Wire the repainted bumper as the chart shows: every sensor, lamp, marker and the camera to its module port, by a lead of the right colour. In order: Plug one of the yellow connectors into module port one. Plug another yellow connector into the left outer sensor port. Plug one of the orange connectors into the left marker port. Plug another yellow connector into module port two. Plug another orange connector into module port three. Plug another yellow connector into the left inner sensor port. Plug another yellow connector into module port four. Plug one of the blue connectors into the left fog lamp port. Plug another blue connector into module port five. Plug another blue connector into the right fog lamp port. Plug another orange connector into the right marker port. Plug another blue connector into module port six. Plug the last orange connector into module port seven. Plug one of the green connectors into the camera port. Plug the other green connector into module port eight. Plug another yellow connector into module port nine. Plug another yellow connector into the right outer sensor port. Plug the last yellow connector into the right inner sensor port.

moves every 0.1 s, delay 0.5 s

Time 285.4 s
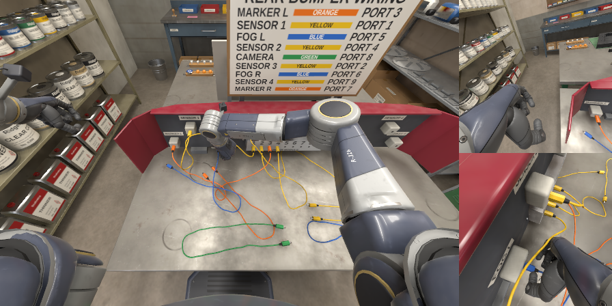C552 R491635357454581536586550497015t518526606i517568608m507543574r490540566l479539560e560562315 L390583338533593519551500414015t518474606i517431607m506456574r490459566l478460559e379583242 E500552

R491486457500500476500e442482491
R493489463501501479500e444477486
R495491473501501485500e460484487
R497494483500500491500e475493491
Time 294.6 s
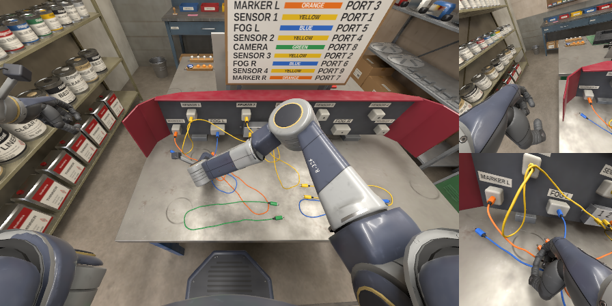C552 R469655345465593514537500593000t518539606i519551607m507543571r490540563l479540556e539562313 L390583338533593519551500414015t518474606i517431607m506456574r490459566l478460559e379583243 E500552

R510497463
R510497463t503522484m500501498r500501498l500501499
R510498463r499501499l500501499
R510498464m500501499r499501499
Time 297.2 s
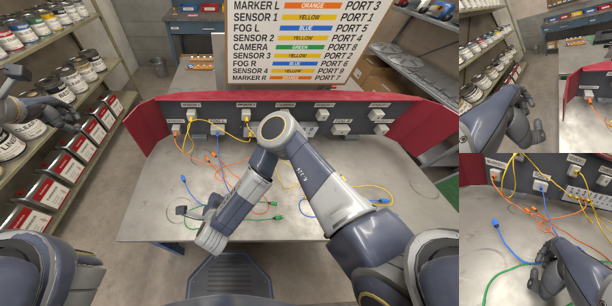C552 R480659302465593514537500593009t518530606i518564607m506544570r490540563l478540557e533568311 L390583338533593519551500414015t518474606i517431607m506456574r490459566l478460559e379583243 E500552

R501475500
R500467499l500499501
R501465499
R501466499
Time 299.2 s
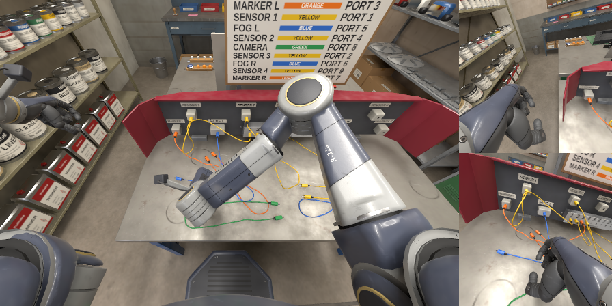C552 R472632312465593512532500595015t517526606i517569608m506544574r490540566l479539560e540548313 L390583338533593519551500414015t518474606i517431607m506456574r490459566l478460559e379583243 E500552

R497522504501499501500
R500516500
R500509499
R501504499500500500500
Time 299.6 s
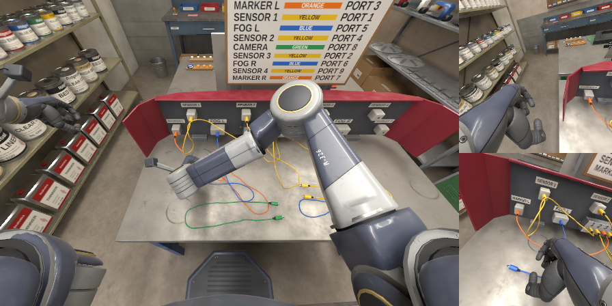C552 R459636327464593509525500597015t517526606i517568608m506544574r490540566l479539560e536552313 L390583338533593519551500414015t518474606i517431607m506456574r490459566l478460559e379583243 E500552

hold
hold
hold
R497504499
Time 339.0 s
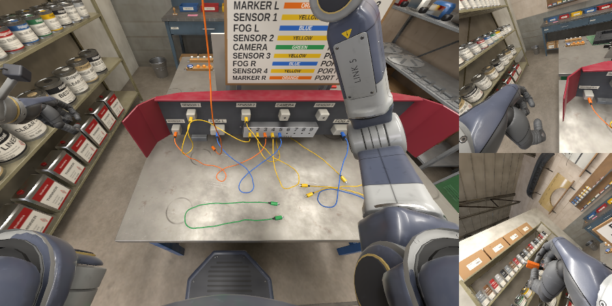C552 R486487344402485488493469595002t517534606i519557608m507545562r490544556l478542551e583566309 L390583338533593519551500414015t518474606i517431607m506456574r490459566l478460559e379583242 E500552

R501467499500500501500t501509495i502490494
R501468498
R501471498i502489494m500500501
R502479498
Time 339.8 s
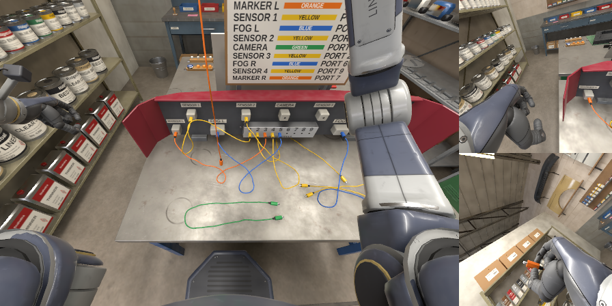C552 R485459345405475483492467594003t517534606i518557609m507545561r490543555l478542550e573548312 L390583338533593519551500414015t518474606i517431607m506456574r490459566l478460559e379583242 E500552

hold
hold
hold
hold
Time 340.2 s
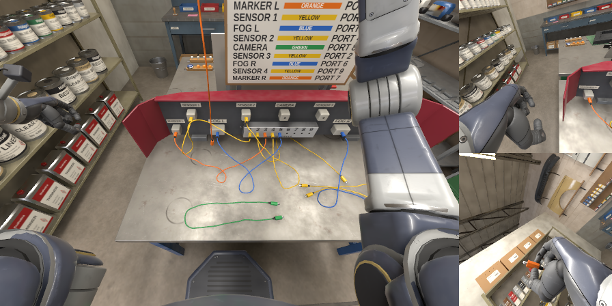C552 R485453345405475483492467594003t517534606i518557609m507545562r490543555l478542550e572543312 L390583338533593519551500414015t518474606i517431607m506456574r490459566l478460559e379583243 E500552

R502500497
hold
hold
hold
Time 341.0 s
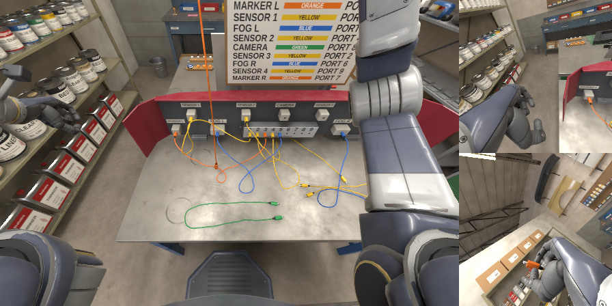C552 R485453344405475483492467594003t517534606i518557609m507545562r490543555l478542550e572543312 L390583338533593519551500414015t518474606i517431607m506456574r490459566l478460559e379583243 E500552

hold
hold
hold
hold
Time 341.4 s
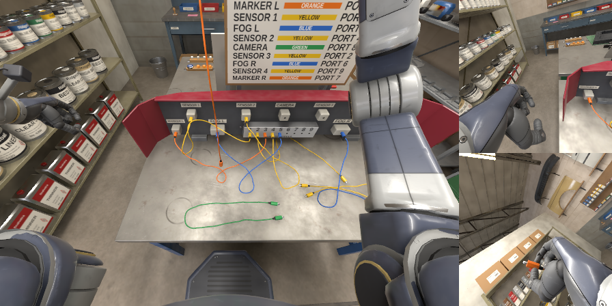C552 R485453344405475483492467594003t517534606i518557609m507545562r490543555l478542550e572543312 L390583338533593519551500414015t518474606i517431607m506456574r490459566l478460559e379583243 E500552

hold
hold
hold
hold
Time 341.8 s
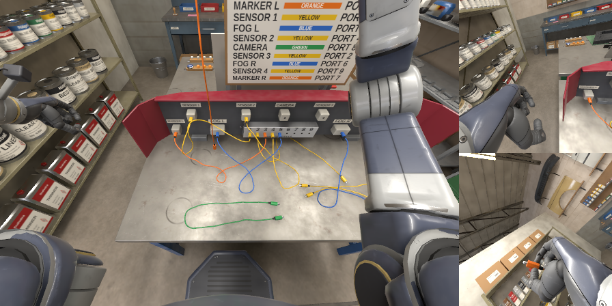C552 R485453344405475483492467594003t517534606i518557609m507545562r490543555l478542550e572543312 L390583338533593519551500414015t518474606i517431607m506456574r490459566l478460559e379583243 E500552

hold
hold
hold
Rt500509496r500500501
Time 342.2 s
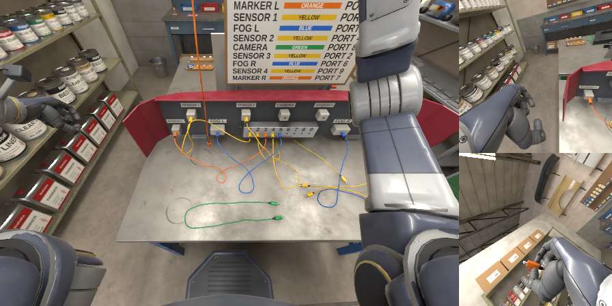C552 R485453344405475483492467594003t517534606i518557609m507545562r490543555l478542550e572543312 L390583338533593519551500414015t518474606i517431607m506456574r490459566l478460559e379583243 E500552

hold
hold
hold
hold
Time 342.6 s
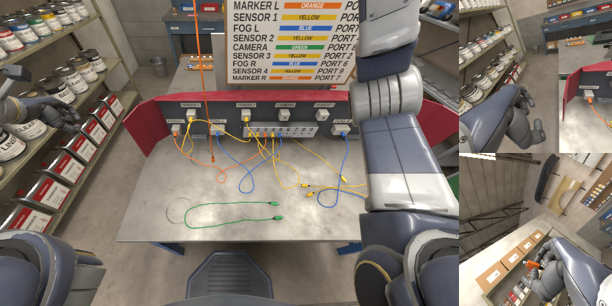C552 R485453344405475483492467594003t517534606i518557609m507545562r490543555l478542550e572543312 L390583338533593519551500414015t518474606i517431607m506456574r490459566l478460559e379583243 E500552

hold
hold
hold
hold
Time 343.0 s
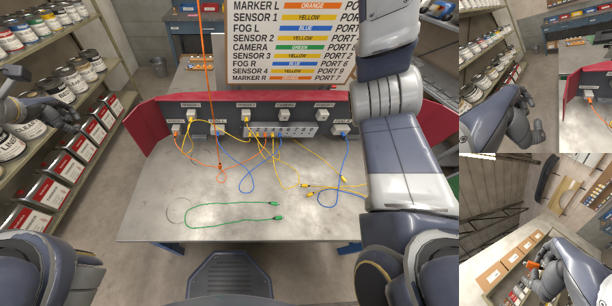C552 R485453344405475483492467594003t517534606i518557609m507545562r490543556l478542551e572543312 L390583338533593519551500414015t518474606i517431607m506456574r490459566l478460559e379583243 E500552

hold
hold
hold
hold
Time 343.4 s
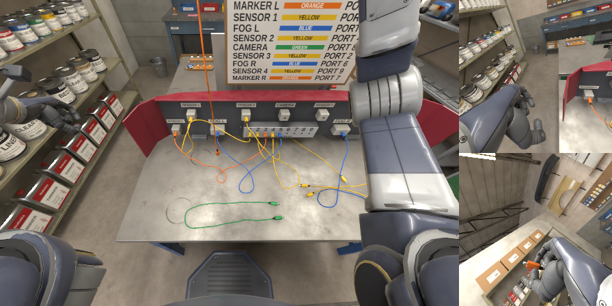C552 R485453344405475483492467594003t517534606i518557609m507545562r490543556l478542551e572543312 L390583338533593519551500414015t518474606i517431607m506456574r490459566l478460559e379583243 E500552

hold
hold
hold
B500496500
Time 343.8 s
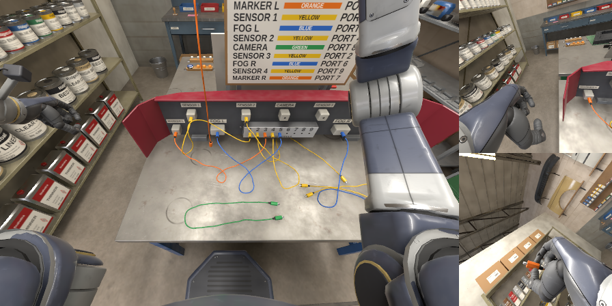C552 R485453344405475483492467594003t516534606i518557609m507545562r490543556l478542551e572543312 L390583338533593519551500414015t518474606i517431607m506456574r490459566l478460559e379583243 E500552

B502486500
B504473500
B506460500
B508450500
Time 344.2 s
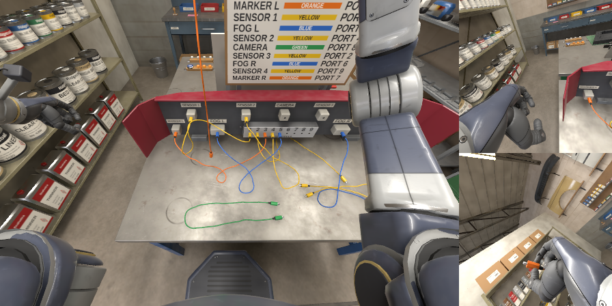C552 R485453344405475483492467594003t516534606i518557609m507545562r490543556l478542551e572543312 L390583338533593519551500414015t518474606i517431607m506456574r490459566l478460559e379583243 E500552

B509444501
B510440501
B510438500
B510439500
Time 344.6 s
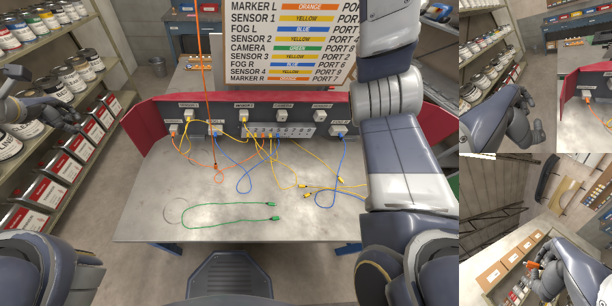C552 R485453344405475483492467594003t516534606i518557609m507545562r490543556l478542551e575543312 L391584338533592519551500414015t518474606i517431607m506456574r490459566l478460559e381583243 E500552

B509444500
B507451500
B506460500
B505471501
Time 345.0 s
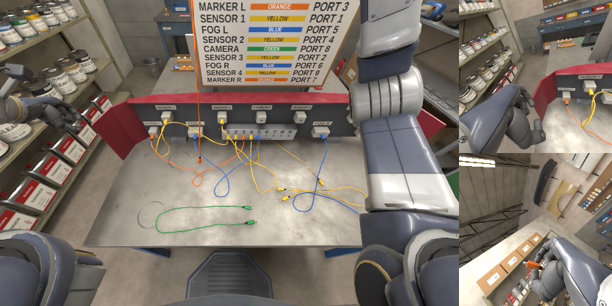C552 R486453345405474483492467594003t516534606i518557609m507545562r490543556l478542551e572543312 L391583338532593519550500414015t518474606i517431607m506456574r490459566l478460559e378583243 E500552

B503484501
hold
hold
hold
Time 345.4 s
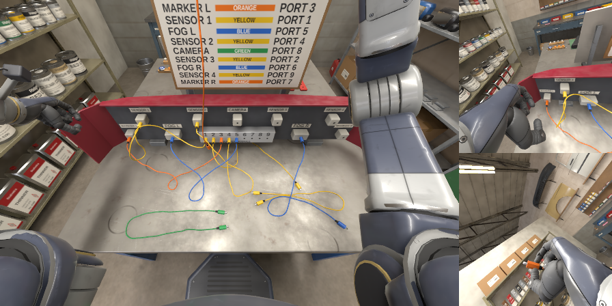C552 R485453345405474483492467594003t516534606i518557609m507545562r490543556l478542551e570543311 L390583338532593519551500414015t518474606i517431607m506456574r490459566l478460559e378583242 E500552

hold
hold
hold
hold
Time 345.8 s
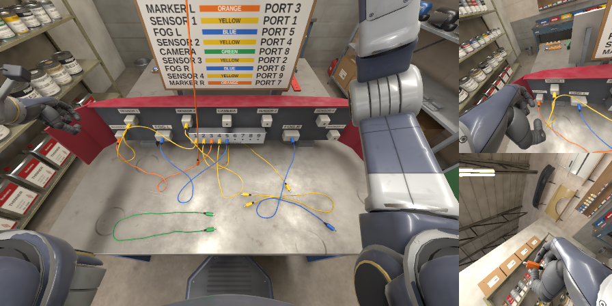C552 R485453344405474483492467594003t516534606i518557609m507545562r490543556l478542551e570543311 L390583337532593519551500414015t518474606i517431607m506456574r490459566l478460559e377583242 E500552

hold
hold
R501499498
hold
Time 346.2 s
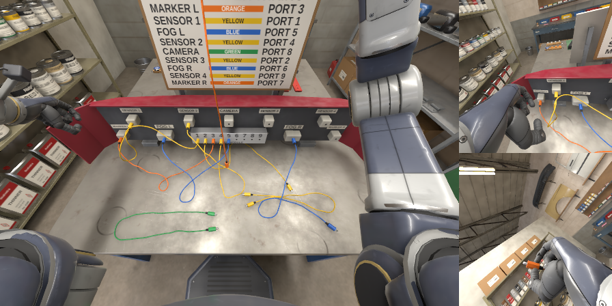C552 R485453344405475483492467594003t516534606i518557609m507545562r490543556l478542551e572543312 L390583338533593519551500414015t518474606i517431607m506456574r490459566l478460559e379583243 E500552

hold
hold
hold
hold
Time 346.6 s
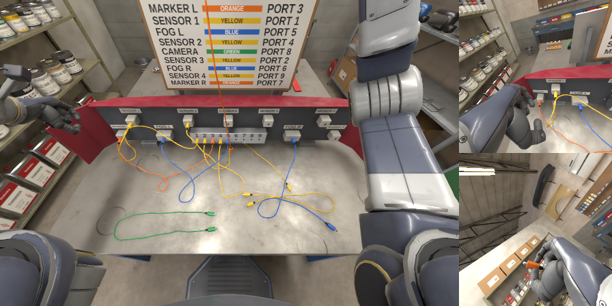C552 R485453344405475483492467594003t516534606i518557609m507545562r490543556l478542551e572543312 L390583338533593519551500414015t518474606i517431607m506456574r490459566l478460559e379583243 E500552

hold
hold
hold
hold
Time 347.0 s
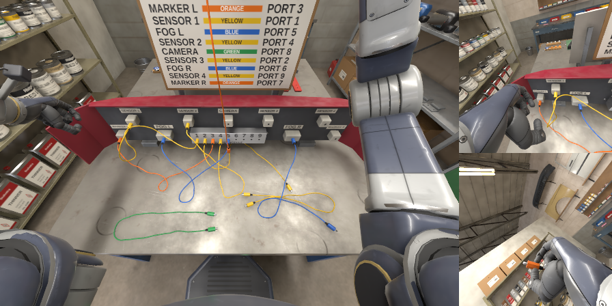C552 R485453345405475483492467594003t516534606i518557609m507545562r490543556l478542551e572543312 L390583338533593519551500414015t518474606i517431607m506456574r490459566l478460559e379583243 E500552

hold
hold
hold
hold
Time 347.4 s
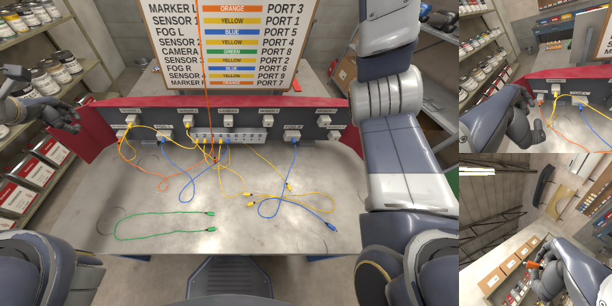C552 R485453345405475483492467594003t516534606i518557609m507545562r490543556l478542551e572543312 L390583338533593519551500414015t518474606i517431607m506456574r490459566l478460559e379583243 E500552

hold
hold
hold
hold
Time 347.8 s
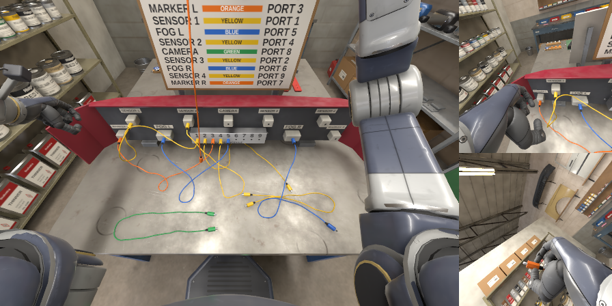C552 R485453345405475483492467594003t516534606i518557609m507545562r490543556l478542551e572543312 L390583338533593519551500414015t518474606i517431607m506456574r490459566l478460559e379583243 E500552

hold
hold
hold
hold
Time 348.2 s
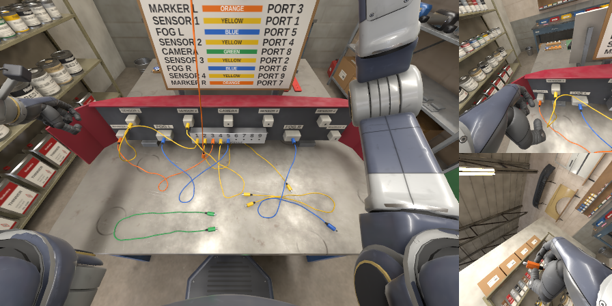C552 R485453345405475483492467594003t516534606i518557609m507545562r490543556l478542551e572543312 L390583338533593519551500414015t518474606i517431607m506456574r490459566l478460559e379583243 E500552

hold
hold
hold
hold
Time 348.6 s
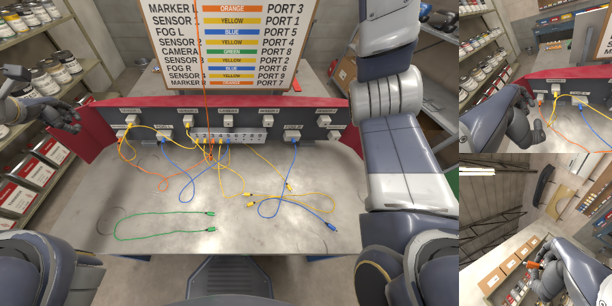C552 R485453345405475483492467594003t516534606i518557609m507545562r490543556l478542551e572543312 L390583338533593519551500414015t518474606i517431607m506456574r490459566l478460559e379583243 E500552

Ri502488493
hold
hold
hold
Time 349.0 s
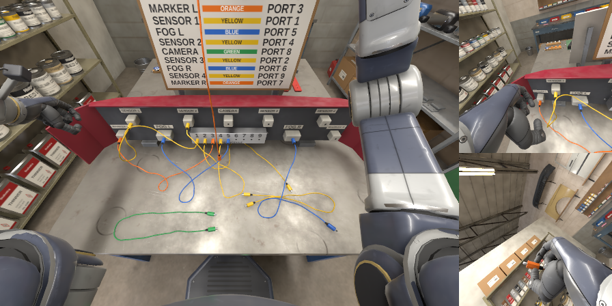C552 R485453345405475483492467594003t516534606i518557609m507545562r490543556l478542551e572543312 L390583338533593519551500414015t518474606i517431607m506456574r490459566l478460559e379583243 E500552

hold
hold
hold
hold
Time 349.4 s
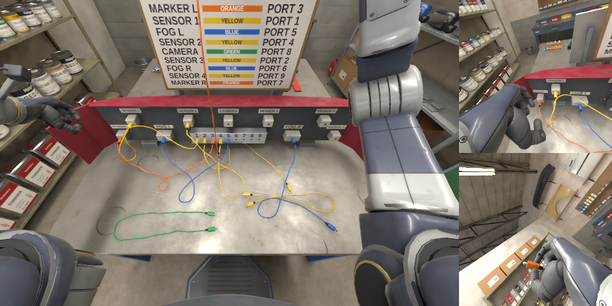C552 R485453345405475483492467594003t516534606i518557609m507545562r490543556l478542551e572543312 L390583338533593519551500414015t518474606i517431607m506456574r490459566l478460559e379583243 E500552

hold
hold
hold
hold
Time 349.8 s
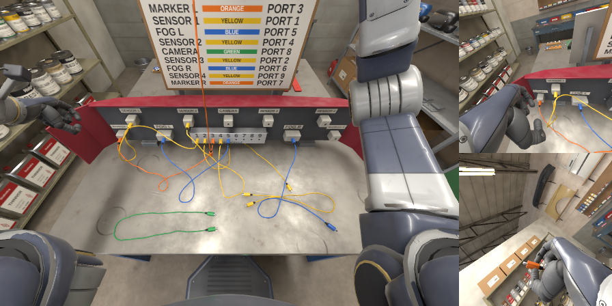C552 R485453345405475483492467594003t516534606i518557609m507545562r490543556l478542551e572543312 L390583338533593519551500414015t518474606i517431607m506456574r490459566l478460559e379583243 E500552

hold
hold
hold
hold
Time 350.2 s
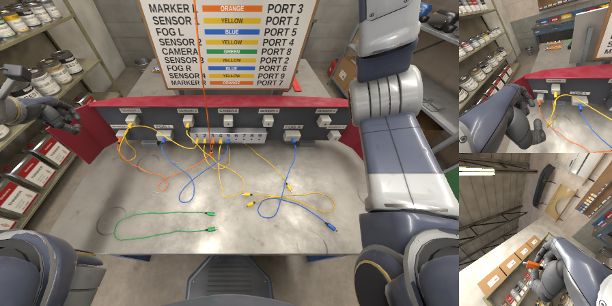C552 R485453345405475483492467594003t516534606i518557609m507545562r490543556l478542551e572543312 L390583338533593519551500414015t518474606i517431607m506456574r490459566l478460559e379583243 E500552

hold
hold
hold
hold
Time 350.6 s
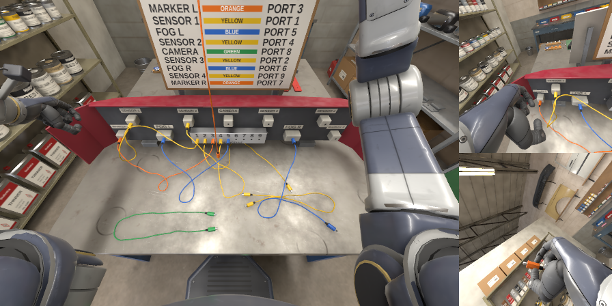C552 R485453345405475483492467594003t516534606i518557609m507545562r490543556l478542551e572543312 L390583338533593519551500414015t518474606i517431607m506456574r490459566l478460559e379583243 E500552

hold
hold
hold
hold
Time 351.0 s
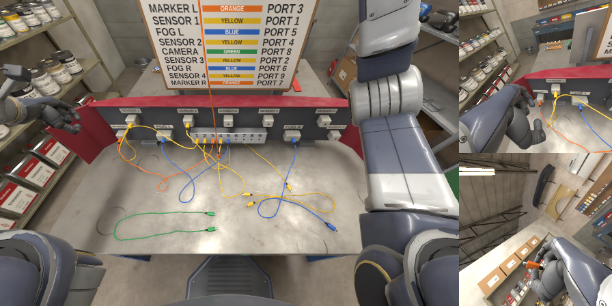C552 R485453345405475483492467594003t516534606i518557609m507545562r490543556l478542551e572543312 L390583338533593519551500414015t518474606i517431607m506456574r490459566l478460559e379583243 E500552

hold
hold
hold
hold
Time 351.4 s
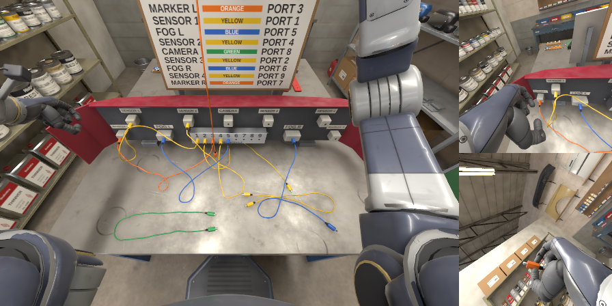C552 R485453345405475483492467594003t516534606i518557609m507545562r490543556l478542551e572543312 L390583338533593519551500414015t518474606i517431607m506456574r490459566l478460559e379583243 E500552

hold
hold
R509499496500501500500
R517498493500502500500
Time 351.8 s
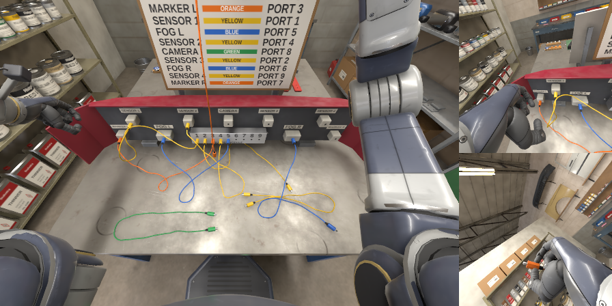C552 R485453345405475483492467594003t516534606i518557609m507545562r490543556l478542551e572543312 L390583338533593519551500414015t518474606i517431607m506456574r490459566l478460559e379583243 E500552

R521498492500503500500
R520499492500503500500
R519500492500502500500
R518500493500502500500
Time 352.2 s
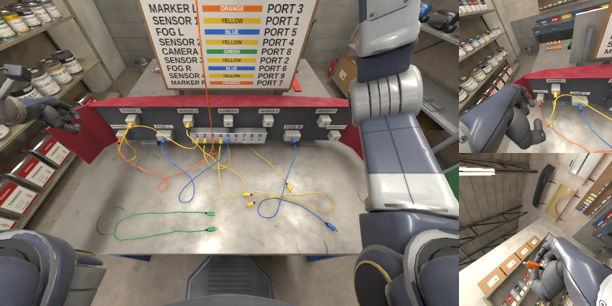C552 R486453344405475483492467594003t516534606i518557609m507545562r490543556l478542551e572543312 L390583338533593519551500414015t518474606i517431607m506456574r490459566l478460559e379583242 E500552

R518499493500502499500
R519499493500502499500
R519499492500503500500
R519500493500503500500
